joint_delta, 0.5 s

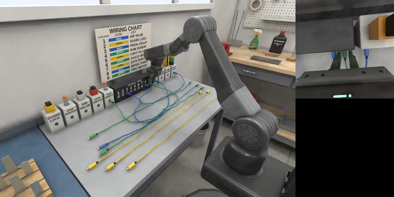R joints 9 53 58 3 54 -10, 730 -163 54, 25 0 -97, 0 -100 0, 21. Torso joints 420. Base. Camera 16 627 556, 59 -63 -51, -72 -69 1

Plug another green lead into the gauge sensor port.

R545420545461529639500 B500500500
